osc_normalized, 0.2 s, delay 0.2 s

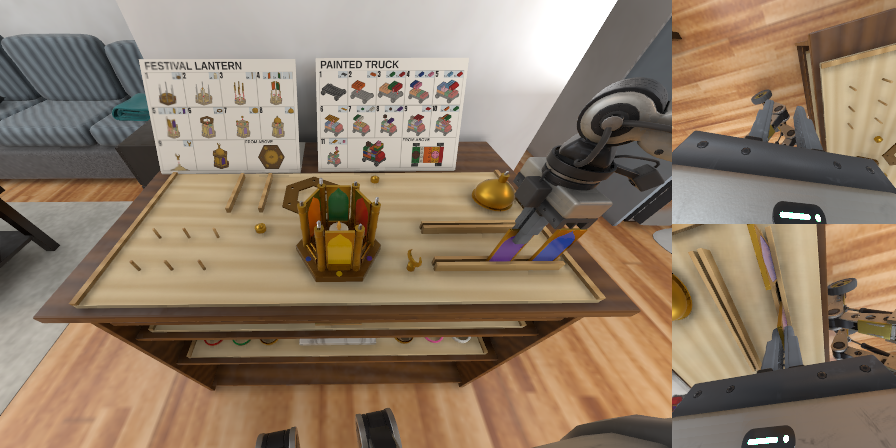R 349 -375 109, 0 0 -100, -99 15 0, 4. L 292 425 194, 0 0 -100, 81 -58 0, 30. Base. Head -9 46. Camera 120 -13 428, 69 -11 -72, -16 -99 0

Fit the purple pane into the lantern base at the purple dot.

[0.002, 0.012, 0.143, 0.000, 0.000, 0.014, 0.89, 0.000, 0.000, 0.000, 0.000, 0.000, 0.000, 0.46, 0.000, 0.000, 0.000, 0.000, 0.000]
